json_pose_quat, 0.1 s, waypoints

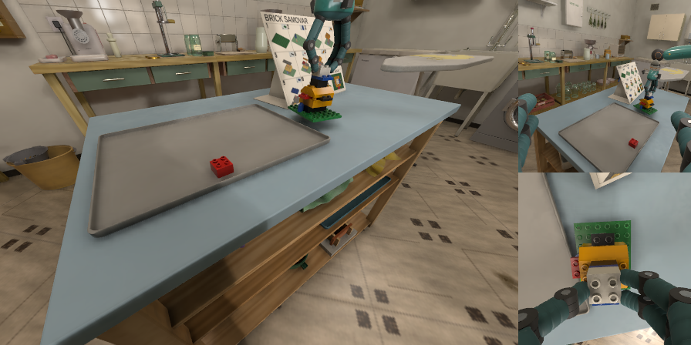R 402 -538 926, 0 1 -100, -39 -92 -1, 26, tips 0 -22 145, 12 21 146, -12 21 146. L 378 175 1135, 46 -89 -7, -89 -46 4, 126, tips 0 75 145, 12 -74 147, -12 -74 147. Base. Head -46 38. Camera 163 -62 980, 55 -57 -61, -72 -70 0
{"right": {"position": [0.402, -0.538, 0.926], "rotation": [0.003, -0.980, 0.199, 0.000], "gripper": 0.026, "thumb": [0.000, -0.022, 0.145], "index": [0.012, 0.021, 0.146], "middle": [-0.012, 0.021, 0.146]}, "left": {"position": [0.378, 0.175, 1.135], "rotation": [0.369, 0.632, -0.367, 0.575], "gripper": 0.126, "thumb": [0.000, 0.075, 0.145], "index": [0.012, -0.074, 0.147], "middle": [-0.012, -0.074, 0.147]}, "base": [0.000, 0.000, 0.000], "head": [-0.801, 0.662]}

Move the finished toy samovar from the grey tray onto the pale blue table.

{"right": {"position": [0.397, -0.557, 0.924], "rotation": [0.005, -0.980, 0.199, 0.004], "gripper": 0.012, "thumb": [0.000, -0.001, 0.136], "index": [0.012, 0.005, 0.140], "middle": [-0.012, 0.005, 0.141]}, "left": {"position": [0.377, 0.175, 1.136], "rotation": [0.370, 0.632, -0.368, 0.573]}, "base": [0.000, 0.000, 0.001], "head": [-0.791, 0.656]}
